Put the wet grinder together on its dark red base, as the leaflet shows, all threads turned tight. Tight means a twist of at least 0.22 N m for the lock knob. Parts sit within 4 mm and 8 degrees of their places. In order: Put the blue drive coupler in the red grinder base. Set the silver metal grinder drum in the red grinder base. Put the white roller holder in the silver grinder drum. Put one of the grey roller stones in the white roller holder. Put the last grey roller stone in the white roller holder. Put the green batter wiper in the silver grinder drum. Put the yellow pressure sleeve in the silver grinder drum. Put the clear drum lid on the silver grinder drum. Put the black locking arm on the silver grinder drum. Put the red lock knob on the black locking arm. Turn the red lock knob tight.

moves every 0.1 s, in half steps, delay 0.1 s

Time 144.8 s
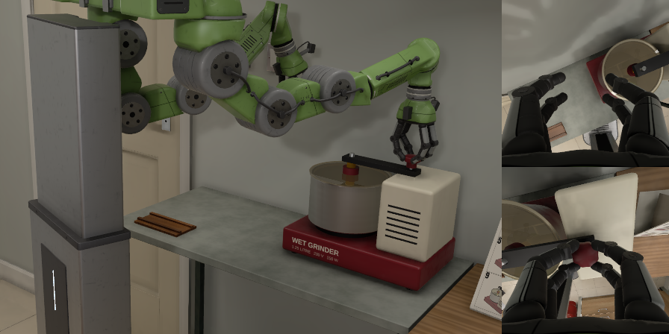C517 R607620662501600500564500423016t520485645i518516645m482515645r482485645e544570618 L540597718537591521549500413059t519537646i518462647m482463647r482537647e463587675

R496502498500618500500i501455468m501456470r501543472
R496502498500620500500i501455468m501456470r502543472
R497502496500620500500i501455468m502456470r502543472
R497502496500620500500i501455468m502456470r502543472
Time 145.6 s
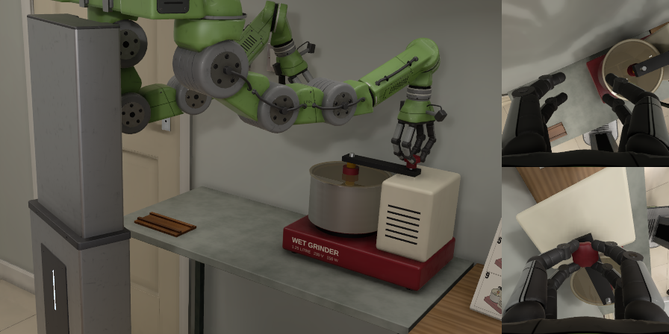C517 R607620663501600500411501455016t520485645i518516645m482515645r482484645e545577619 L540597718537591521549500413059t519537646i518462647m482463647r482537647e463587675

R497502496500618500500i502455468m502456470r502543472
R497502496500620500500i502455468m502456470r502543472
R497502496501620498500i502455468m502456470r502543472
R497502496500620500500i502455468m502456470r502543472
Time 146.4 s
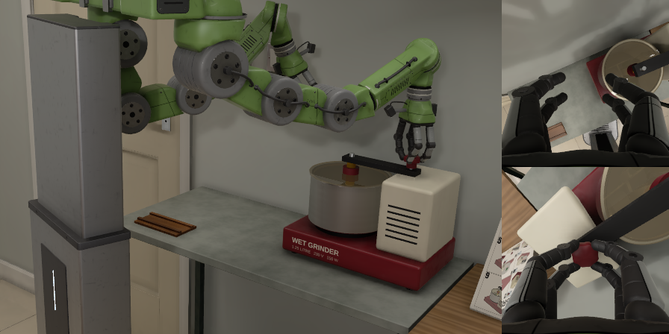C517 R607620663501600500476500597016t520485645i518516645m482515645r482484645e546581620 L540597718537591521549500413059t519537646i518462647m482463647r482537647e463587675

R495502497500620500500i502455468m502456470r502543472
R495502497500618500500i502455468m502456470r502543472
R495502497503618499500i502455467m502456470r502543471
R496502498501620498500i502455467m502456470r502543471
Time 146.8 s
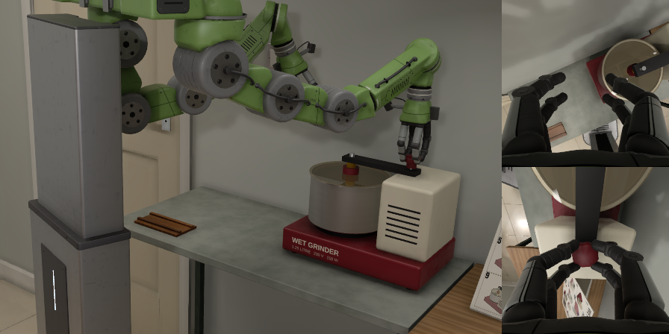C517 R607620662501600500561500579016t520485645i518516645m482515645r482484645e547581620 L540597718537591521549500413059t519537646i518462647m482463647r482537647e463587675

R496502498500610500500i502455468m502456470r502543472
R496502498500568500500i502455468m502456470r502543472
R496502498500524500500i502455468m502457470r502543472
Ri502455468m502456470r502543472
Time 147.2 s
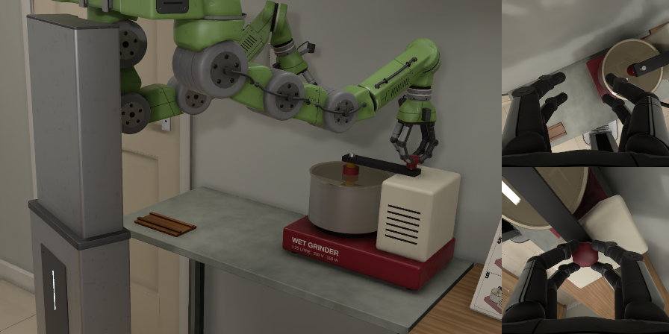C517 R607620662501600500596499527016t520485645i518516645m482515645r482484645e547582620 L540597718537591521549500413059t519537646i518462647m482463647r482537647e463587675

Ri502455468m502456470r502543472
Rt498525487i502463478m502465480r502534481
R496500498t499509496i501486495m501487495r501513495
Rt500499500i500500501m500500501r500500501
Rt500499500i500501500m500501500r500499500
Rt500499500i500501500m500501500r500499500
Rt500499499i500502499m500502499r500499499
R495500497500494500500t499495500i500506500m500507500r500495500
R495500497500452500500t499492500i500508500m500509500r500492500
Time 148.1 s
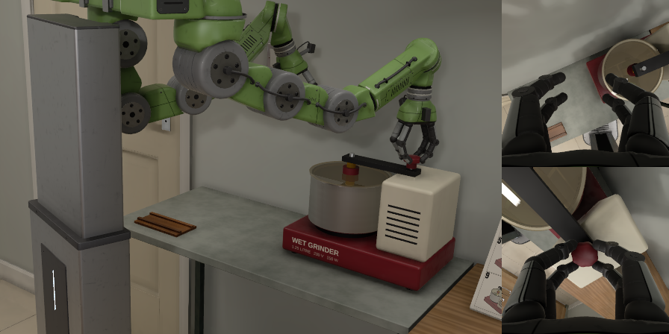C517 R607620662501600500596499527022t520481645i518519646m482518646r482481646e547582620 L540597718537591521549500413059t519537646i518462647m482463647r482537647e463587675

R496500498500408500500t499492501i500508501m500509501r500491501
R495498497500390500500t499496501i500504501m500504501r500495501
R495496497500386500500i500501501r500499501
R495496497500386500500
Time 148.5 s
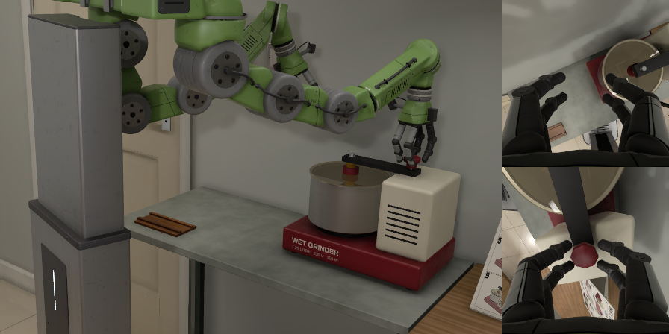C517 R607620663501600500566499575038t519473646i518527646m482527647r482473646e546582620 L540597718537591521549500413059t519537646i518462647m482463647r482537647e463587675

R496496496500386500500t500501500
R497498496500384500500
R496498498498386499500
R496498498498386499500
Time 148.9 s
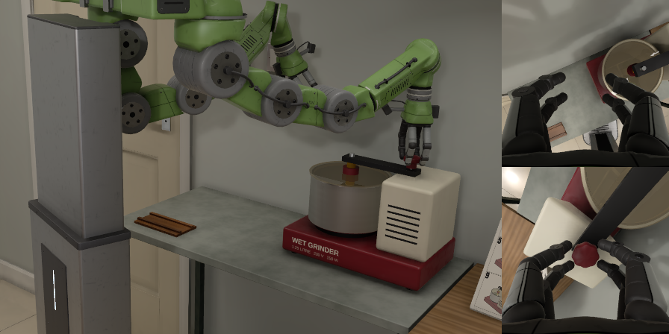C517 R607620662501600500485500599037t518473646i518527647m482527647r482473647e546581619 L540597718537591521549500413059t519537646i518462647m482463647r482537647e463587675

R495498497500384500500
R495498497500384500500
R497496496498386499500
R496498498498386499500
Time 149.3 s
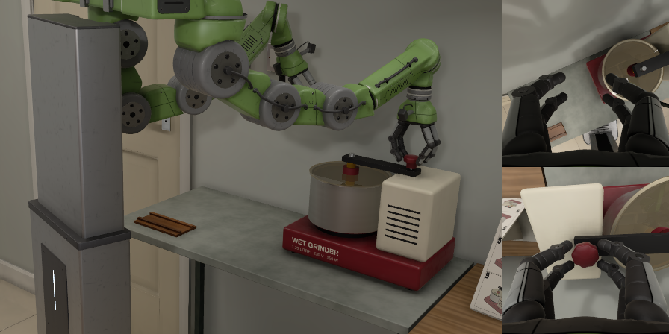C517 R607620662501600500414500552037t518474646i518527647m482527647r482473647e546580619 L540597718537591521549500413059t519537646i518462647m482463647r482537647e463587675

R496498498500386500500
R495498497500386500500
R496498498500386500500
R496498498500386500500
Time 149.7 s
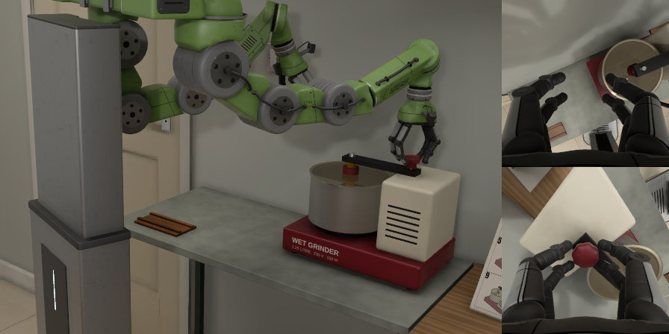C517 R607620662501600500405501468037t518474646i518527647m482527647r482474647e545577619 L540597718537591521549500413059t519537646i518462647m482463647r482537647e463587675

R497498496500386500500
R495498497500386500500
R496496498498386499500
R496498498501386498500
